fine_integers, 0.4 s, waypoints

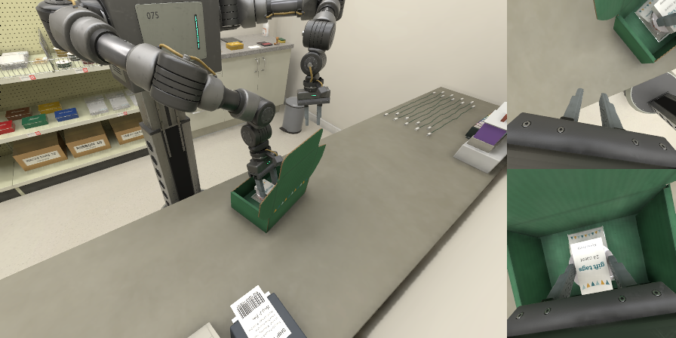R 544 42 54, 34 3 -94, 10 -100 0, 61. L 503 311 200, 22 2 -98, -75 -64 -18, 31. Camera 883 -397 630, -52 54 -66, 69 72 4
54361,4248,5438,-30767,-1537,-5431,6077,50265,31135,19955,-27314,12777,-2938,3055

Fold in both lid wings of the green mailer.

54268,4198,6255,-30745,-1515,-5407,6894,50337,31078,19908,-27333,12789,-3059,3055
